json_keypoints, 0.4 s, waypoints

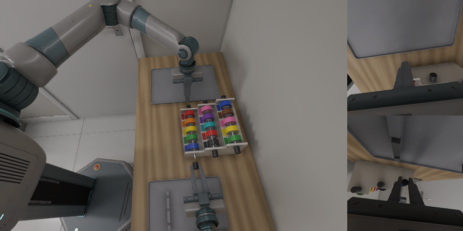R 625 147 862, -18 89 -42, -98 -21 -3, 21. L 564 476 868, 4 -20 -98, 98 19 0, 0. Base. Camera 575 7 1556, -8 47 -88, 99 11 -3
{"right": {"points": [647.1, 40.2, 912.2, 645.0, 151.3, 862.4, 605.2, 142.5, 861.3]}, "left": {"points": [558.6, 500.0, 985.4, 573.4, 477.5, 868.0, 553.8, 473.8, 868.0]}, "base": [0.0, 0.0, 0.000]}

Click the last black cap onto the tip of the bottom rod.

{"right": {"points": [645.0, 43.8, 893.3, 635.1, 156.3, 851.6, 615.4, 152.8, 851.7]}, "left": {"points": [558.7, 500.1, 985.3, 573.5, 477.7, 867.9, 553.9, 473.9, 867.8]}, "base": [0.1, -0.2, 0.000]}
